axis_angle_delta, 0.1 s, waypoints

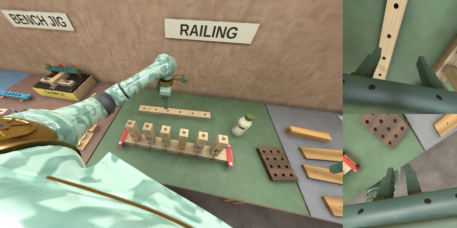R 408 -348 1059, 0 0 -100, -11 -99 0, 21. L 504 270 954, -2 1 -100, -92 -40 1, 68. Base. Head 28 52. Camera 117 36 1416, 55 29 -78, 47 -88 0

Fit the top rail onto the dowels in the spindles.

right position: 0.0 0.0 0.0; rotation: 0.99 0.03 -0.11 0.2
left position: 3.9 -2.5 -3.9; rotation: -0.06 -0.18 -0.98 3.6; gripper: 7.1
base: 0.0 0.0 0.0
head: -0.7 0.0
